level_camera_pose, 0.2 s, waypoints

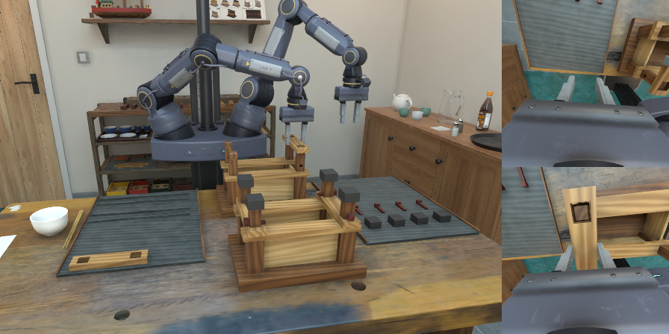R 156 339 1226, -1 100 0, -98 -1 -17, 43. L 361 280 1307, 0 100 0, -98 0 -18, 40. Base. Camera 562, 0 34 94, 100 0 0
R539585556499600500402499483043 L590570577500600500402500482040 B500500500

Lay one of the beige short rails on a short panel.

R539589556499600500402499483033
